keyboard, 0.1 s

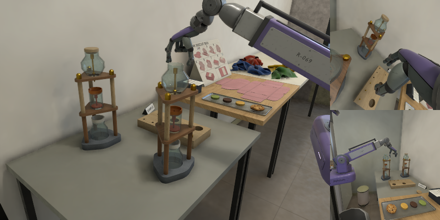R 55 205 944, -3 100 -1, -86 -2 51, 68, tips 15 6 122, 24 88 123, 6 90 123, -9 32 78, -19 32 70. Base. Camera 587, 1 40 92, 100 -2 0

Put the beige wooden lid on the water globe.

> d1 f15 w20
